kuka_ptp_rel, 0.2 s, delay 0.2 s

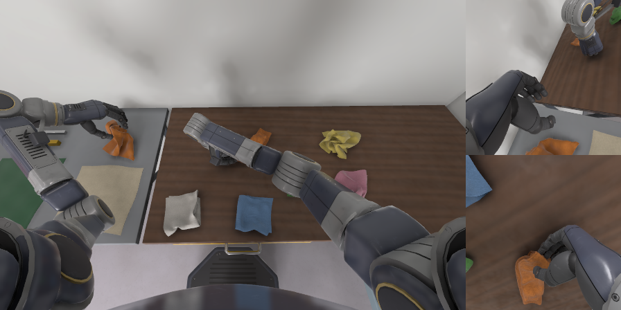R joints -18 54 -58 45 24 -97 -54, 501 -17 837, 29 -82 -50, -16 47 -87, 23, tips 15 28 124, 21 65 126, 4 66 125, -13 66 122, -28 68 110. L joints 45 43 -4 77 59 -109 -66, 495 372 1002, 15 -19 -97, -61 75 -25, 40, tips 15 -19 125, 21 -74 126, 4 -75 125, -12 -75 122, -28 -77 109. Torso joints 623. Base. Head 0 57. Camera 104 2 1470, 54 0 -84, 0 -100 0

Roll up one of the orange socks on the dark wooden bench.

R: PTP_REL {A1 -0.43, A2 0.10, A3 0.50, A4 -0.08, A5 0.48, A6 0.15, A7 0.06}
R: GRIP(22.4)
L: GRIP(39.3)
